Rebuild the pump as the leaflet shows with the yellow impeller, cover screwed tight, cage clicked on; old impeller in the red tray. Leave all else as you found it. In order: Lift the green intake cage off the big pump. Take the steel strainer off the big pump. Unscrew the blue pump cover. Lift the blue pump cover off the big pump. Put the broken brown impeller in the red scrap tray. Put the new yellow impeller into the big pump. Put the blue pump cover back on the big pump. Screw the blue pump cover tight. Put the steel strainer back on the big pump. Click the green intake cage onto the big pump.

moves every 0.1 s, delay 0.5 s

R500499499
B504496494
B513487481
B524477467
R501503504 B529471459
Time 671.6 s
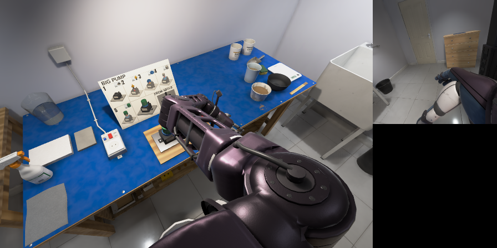C553 R562642361570564532541500409081t513490603i518589604m503590605r489590602l476588586e498577319

B527472461
B519481473
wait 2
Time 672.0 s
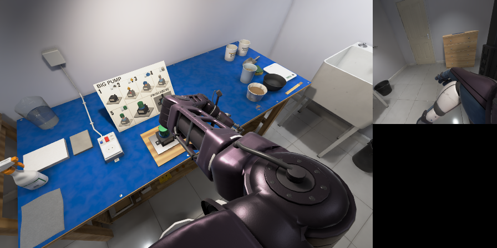C552 R562641362570563532541501409081t513490603i518589604m503590605r489590602l476588586e499577322

hold
hold
hold
hold
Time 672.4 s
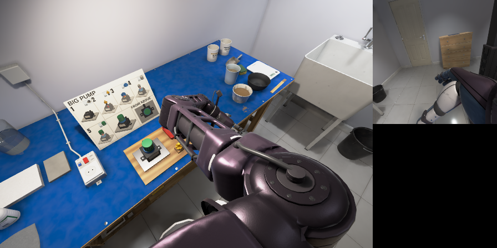C553 R561643359570564531541500409081t513490603i518589604m503590605r489590602l476588586e497576316

hold
hold
hold
hold
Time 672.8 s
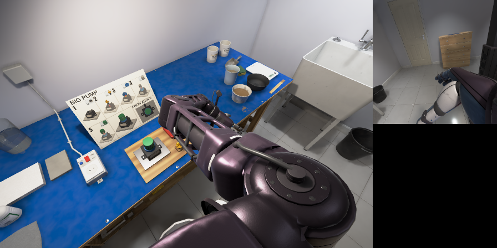C553 R562642361570564532541500409081t513490603i518589604m503590605r489590602l476588586e498577319

hold
hold
Ri501500500r500489501l500497502
Rm501500500r500467495l501480506
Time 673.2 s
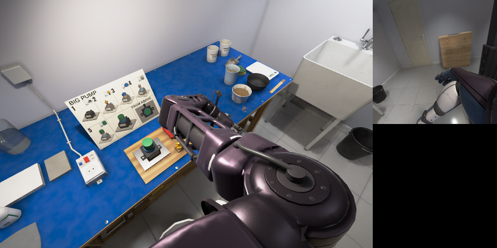C553 R562642361570564532541500409081t513490603i518589604m503590605r489590602l476588586e498577319

Ri502500500m502500500r501448474l505453495
Rr502455458l506448471
Rr502477459l504466461
Rr500495476l501490469
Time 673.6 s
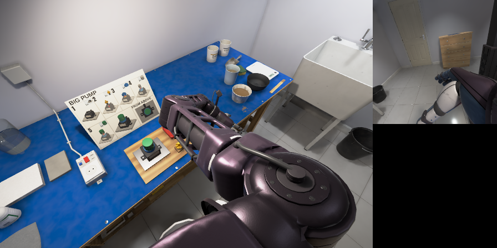C553 R562642361570564532541500409081t513490603i518589604m503590605r489584603l476586587e498577319

Rr500500492l500500486
Rr500500498
Rr501500499
R503500498499499499500l501500499
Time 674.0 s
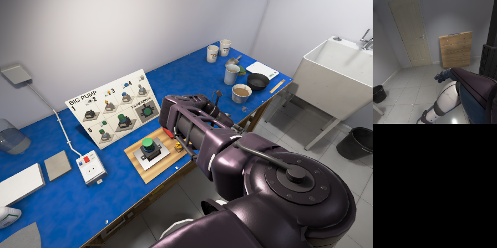C553 R562642361570564532541500409081t513490603i520589604m505590605r491533561l482532559e498577319

R508500497498498498500
R513500496497497496500e503510496
R518500494495496495500e504515494
R522500494494495494500e506518493
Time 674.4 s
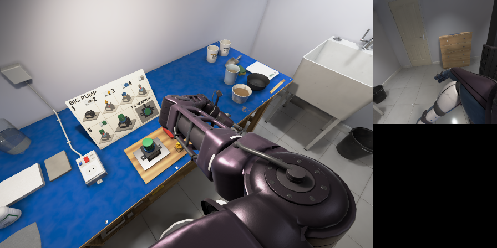C553 R562642361570564532541500409081t513489603i520589604m505590605r491534556l482532551e498577319

R526499493492493493500e507521491
R529498493491492491500e509524489
R531496493489491490500e511526486
R532495494487489489500e513529484
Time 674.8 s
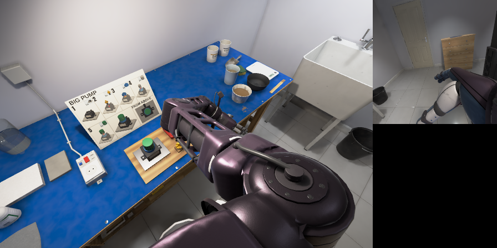C553 R567642360572562532545494411081t513489603i520589604m505590605r492534556l482532550e499581318

R531493495485487487500e514531480
R530492496484486486500e516532477
R526491498482485486500e518532475
R522492500479484485500e521533470
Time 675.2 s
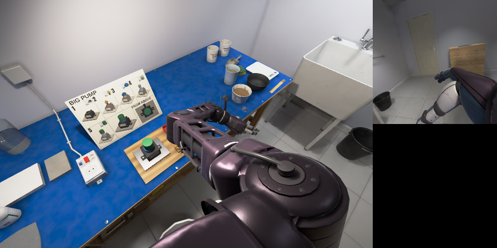C553 R581641357576557532553473420081t513489603i520589604m505590605r492534556l483532550e503590313

R516494501477483484500e524533466
R510497502475482483500e526531462
R503501503474480483500e528528459
R495509503476478485500e530525455
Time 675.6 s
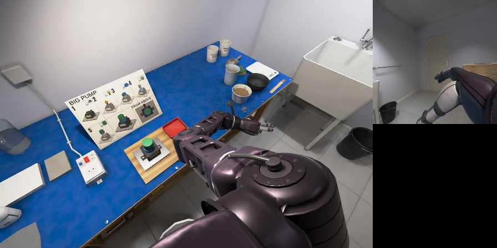C553 R593638357580550534560444442081t513489603i520589604m505590605r492534556l483532550e509603304

R488521505491472497500e531521452
R484528508515469516500e527515458
R484525510532472533500e520508470
R485518510538478542500
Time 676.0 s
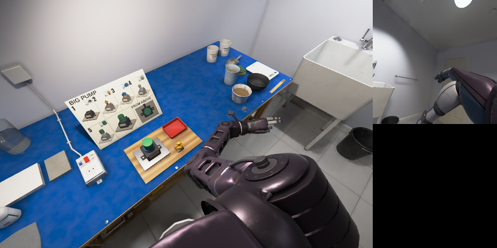C553 R596637359581543539552416484081t513489603i520589604m505590605r492534556l483532550e520616289

R484512509539483546500
R483509506538485549500
R482506504536486551500
R478503505533486552500
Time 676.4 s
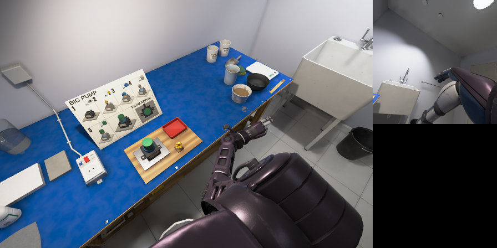C553 R590647363552546572571430493081t513489603i520589604m505590605r492534556l483532550e530622273

R462498513528480550500e507501490
R427494529516466537500e504500499
R396494538500454509500e499499510
R387498533492452483500e496498518
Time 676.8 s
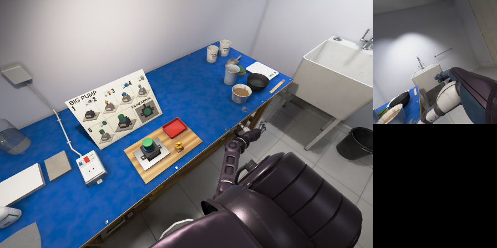C553 R582650367507519598600499493081t513489603i520589604m505590605r492534556l483532550e535623266

R393501522492456469500e496498520
R407501513495463465500e498497520
R418499507499468464500e500496519
R426496502504471464500e503496519
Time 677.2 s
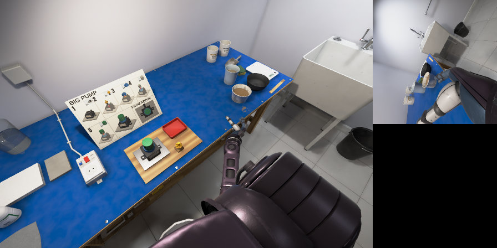C553 R552648377461492592581544538081t513489603i520589604m505590605r492534556l483532550e536623266

R432492498509472462500e505496519
R438488495514472460500e509495519
R449485491517473462500e516494518
R463485484515476472500e526494515
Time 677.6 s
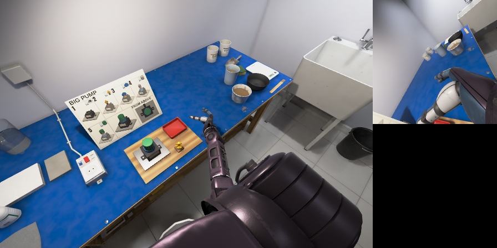C553 R511650382423526558563515577081t513489603i520589604m505590605r492534556l483532550e534622273

R477488474507481486500e537494510
R488493468498486499500e542492506
R494497466492491506500e540491504
R497500467489493508500e536491503
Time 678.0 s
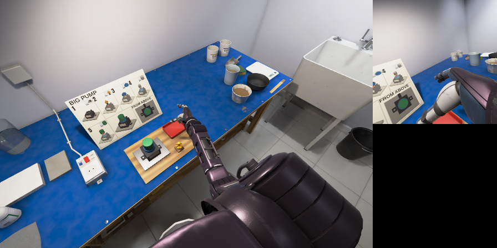C553 R486647379428560536526476593081t513489603i520589604m505590605r492534556l483532550e537620280

R498502469489495507500e531491502
R498503472489496506500e526490502
R499503475490497505500e521491502
R500503479491497504500e517492502
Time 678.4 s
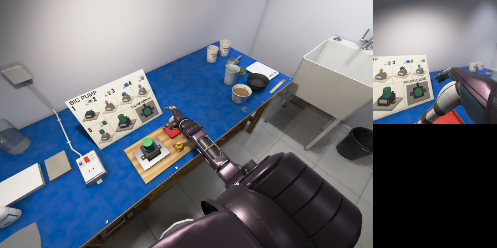C553 R479645367427565521505475597081t513489603i520589604m505590605r492534556l483532550e551618282

R500503482493498503500e514494502
R499502487495498502500
R499501492497499501500
hold
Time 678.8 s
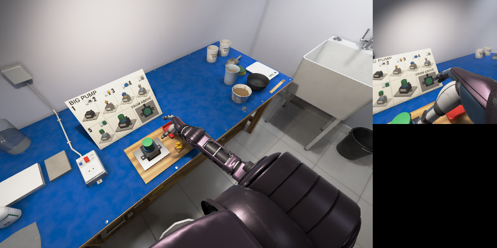C553 R479646354420560506502491600081t513489603i520589604m505590605r492534556l483532550e562615282

hold
R499500499
hold
hold
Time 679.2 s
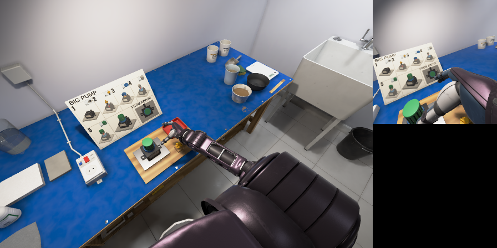C553 R479647348418558500499499600081t513489603i520589604m505590605r492534556l483532550e566613282

hold
hold
hold
R499499499
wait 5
Re502503502
R499499500e503505503
Re503507502
Re503508502
Re504510502
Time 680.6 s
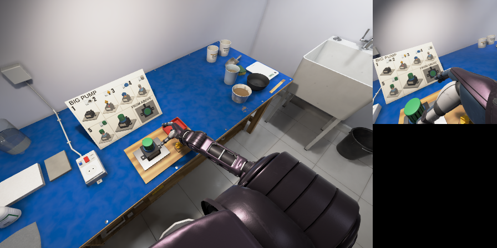C553 R479646348418558500499500600081t513489603i520589604m505590605r492534556l483532550e566613282

R499499499e504512503
Re504513503
Re504514504
Re504515505
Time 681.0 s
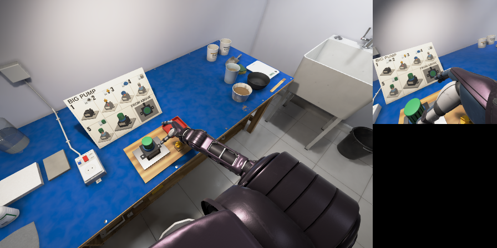C553 R479643348418558500499500600081t513489603i520589604m505590605r492534556l483532550e567612283

Re504516506
Re504516506
Re504516506
Re504516507
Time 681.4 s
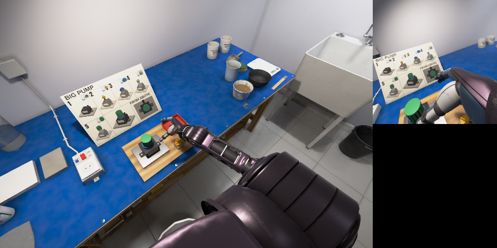C553 R479636348418558500500500600081t513489603i520589604m505590605r492534556l483532550e568611284

Re503516507
Re503516507
Re503516508
Re503516509
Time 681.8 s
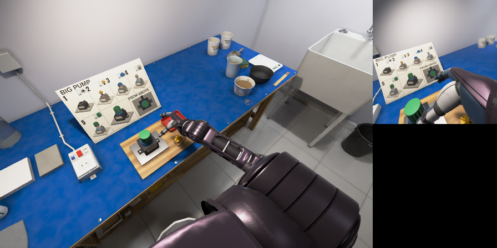C553 R479627348418558500500500600081t513489603i520589604m505590605r492534556l483532550e570609286

Re502516509
Re502515509
Re501515509
Re501514510
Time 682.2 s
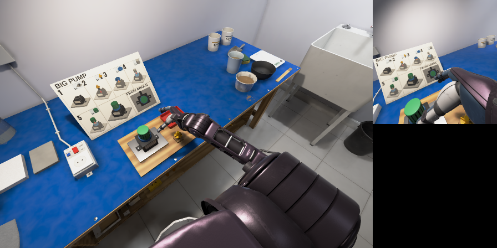C553 R479618348418558500500500600081t513489603i520589604m505590605r492534556l483532550e571607289

Re501514510
Re501514510
Re500514510
Re500513510
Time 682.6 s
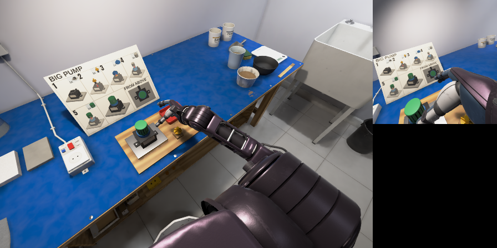C553 R479609348418558500500500600081t513489603i520589604m505590605r492534556l483532550e571605293

Re500513510
R499500499e500511509
Re500508507
Re500506505
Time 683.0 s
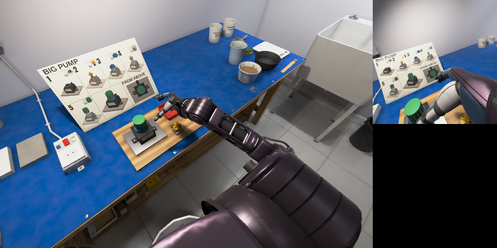C553 R479601348418558500500499600081t513489603i520589604m505590605r492534556l483532550e571602297

R499501499
Re501503502
hold
hold
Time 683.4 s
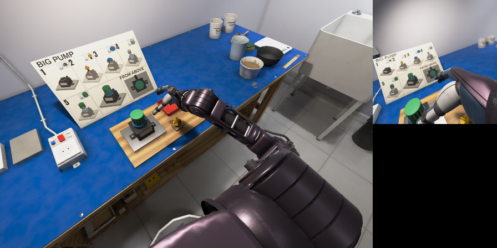C553 R479594348418558500500500600081t513489603i520589604m505590605r492534556l483532550e570600301

hold
hold
R491509499499499500500t500506501i500492501m500493500
R483517498t500511501m500489500
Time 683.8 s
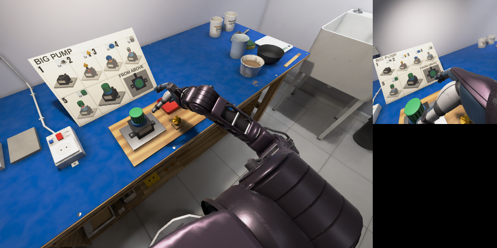C553 R479591348418558500499500600081t513489603i520589604m505590605r492534556l483532550e570599302

R476523497t500508501m500495500
R472526497t500505500i500496500m500495500
R472525497500499500500t500505501i500497500
R474522497t500515501i500492501m500492500r500500498l500500498
R478518498t499500500i500499500m500499500r499500500l500501500
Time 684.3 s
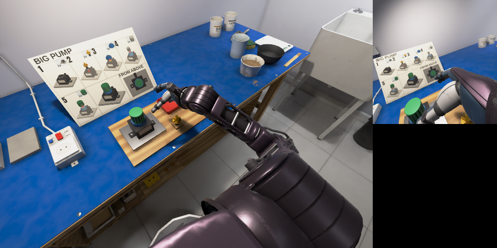C553 R475595348418558498498500600076t513495604i520583605m505584605r492534556l483532550e567601302

R481514499t500497499i500501500
R487508499r500500501
R493504499m500501500
hold
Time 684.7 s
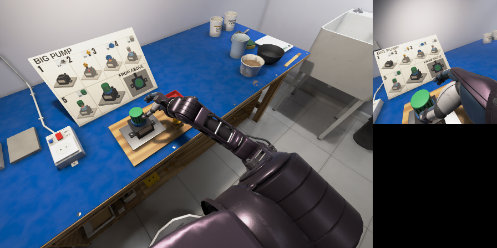C553 R466604347418558498497501600066t513501605i520579605m505579605r492534556l483532550e557608299

hold
hold
Rt500513500i500489500m500488500
hold
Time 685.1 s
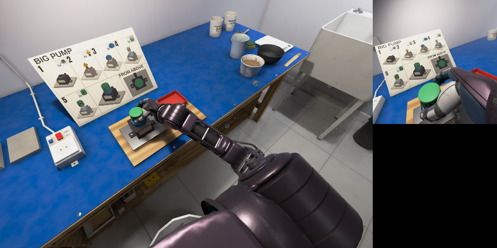C553 R459609347418558498497501600065t513501604i520578606m505579605r492534556l482533550e552611297

Rt500512500i500490500m500488500
Rt500499500m500498500
Rt501511499i500495500m500494499r500500499l500500499
Rt502525496i499489499m500488497r500500497l500500498
Rt503536490i499484497m500483495
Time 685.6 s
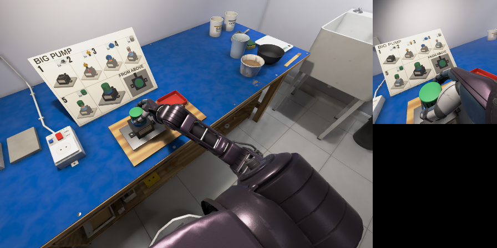C553 R459609347418558498498501600049t513509604i520571606m505570606r492534556l482533550e552611297

Rl501500498
R500494499t503535489i498482496m499481494r500500498l501500498
R500484499m499481495r500500498
R500477499r500500498l500500498
R500475499
R499477493t502531491i499485497m500483495r500500498l500500498
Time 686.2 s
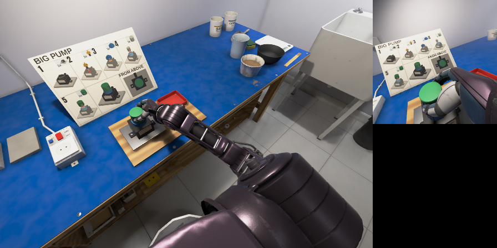C553 R459610347418558498497501600045t513511605i520568606m506569605r492534553l482533548e552611297

R499483480t501528493i499487498m500484496r500500498
R500492464500500499500t501526494i499488499m500486497r500500498l500500498e500506493
R500502451500499498500t500524495i499489499l500501498
R500512448500499498500t500523495i499490499m500487497r499501499
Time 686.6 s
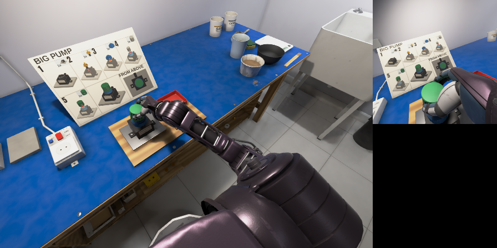C553 R459603346418557498498501600043t513512605i520567605m505568605r492534551l483533546e550609301

R500522451500499498500t500522495
R500531461500499498500t501523495r500501499l500501499
R499539475500499498500t501527493i499487498m500485496r500501499e515509469
R499544487500499498500t502531491i499485497m500483495e516504476
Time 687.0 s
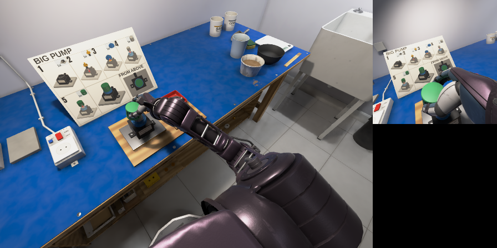C553 R459597336419558498498500600044t513512605i520568605m505569605r492533549l482533544e550611298

R499543495500499498500t502533490i499484497m500482495r500501499e514502481
R500536498e509501486
R500525499500500499500t503532491i498485498r500501500e505501492
R499515500500500499500t503531492i498486498m500483496e502500496
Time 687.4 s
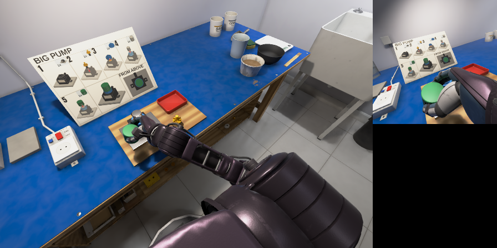C553 R460607319420561497496500600044t513511604i520567605m505569605r492534548l482535543e553617284

Rt502529493i498487498m500484496
Rt502527494i498488498m500485497
Rt502525494i499489498m500486497
Rt502524495i499490499m500487497
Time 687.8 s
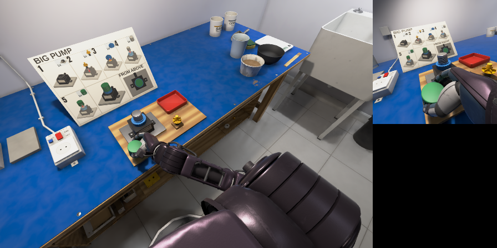C553 R459623316422562496495500600043t512512604i521567605m505568605r492535547l482535542e558618278

R499500500500500499500t502523495
R498505500501500496500t502525495i499489499m500486497
R496509500501500492500t502527493i498487498m500485496
R496509499501500491500t502528493
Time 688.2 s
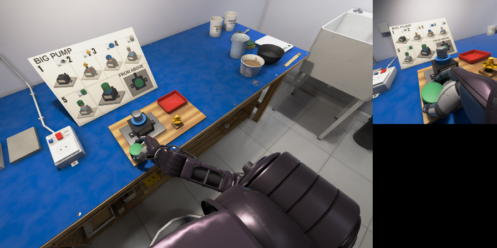C553 R459626316422563496495501600044t512511605i520567605m505568605r492536547l482535542e558618277

R496507500501500493500t502529493m500484496
R498505500501500496500t502530492i499486498
R499502499500500498500t502531491i499485497m500483495
Rm500483496
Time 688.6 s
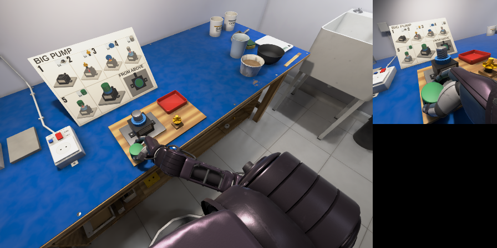C553 R459628317425566497495500600044t513511604i520567606m505568605r492536547l482535542e556618278

Rt502530492i498486498
hold
R499500500t501516498i499493500m499492499
Rt500501500i500499500m500499500
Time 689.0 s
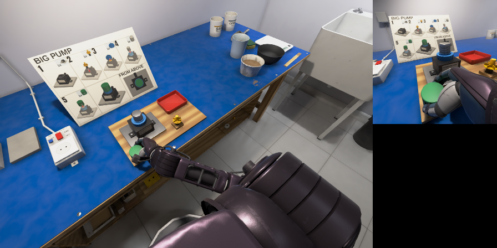C553 R458630317430572498495499600044t513512604i520567605m506568605r492536547l482535542e553619279

R499499500t500498500i500502500m500502500
Rt500496500i500504500m500504500
Rt500490500i500509500m500509500r500500501l500499501
Ri500509500m500509500r500499504l500498504
R499493499500500501500t500495500i500504500m500503500r500499503l500499503
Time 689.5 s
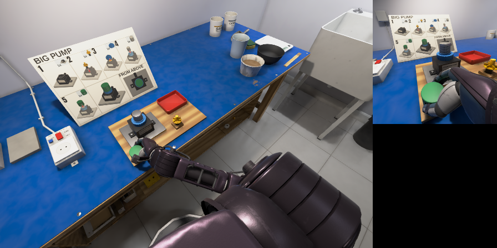C553 R458630317431572497495499600045t513511605i520567606m505569606r492536547l482535542e553619279

R499481499500500502500t500500499r500499505l501498503
R500467500500501503500t500502500l501500504
R500454500500501504500e490498516
R502448506500501505500r500500502e490495523
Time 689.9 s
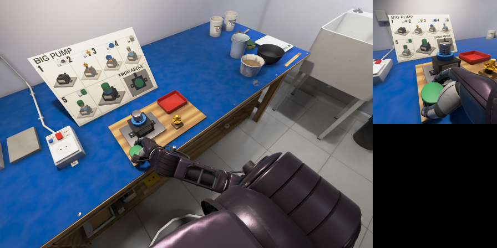C553 R458630317431572497495499600062t513502605i520575606m506577606r492535548l482534544e553619279

R507451516500500506500e494490528
R513462530499500506500l500500501e507486528
R518479543499501506500r500500501e521483524
R520492551500501506500
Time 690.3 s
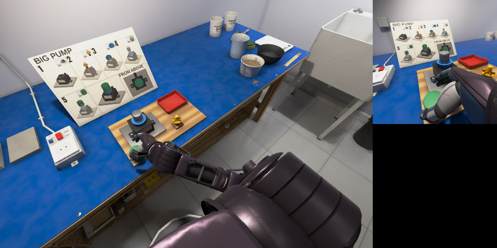C553 R458617317428569498496499600061t513502604i520576606m506576606r492534553l482533548e551618282

R520500553500501505500r500499501
R509507543500501504500
R490517526
R477521511501500501500
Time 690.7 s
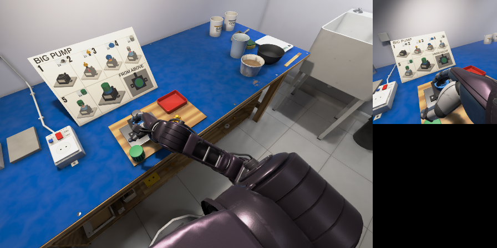C553 R464601331421562498497500600061t513503605i520576606m506576606r492534555l482533550e553613293

R475519502
R482513499
R490508498500501500500
hold
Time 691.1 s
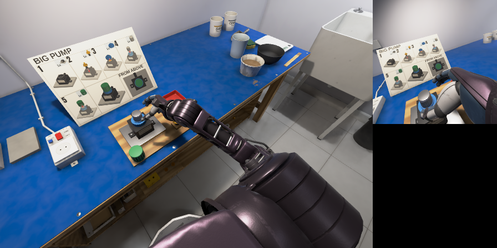C553 R466604346419558498498501600061t513503605i520576606m506576606r492534556l482533550e557609297

hold
R499500499
hold
hold
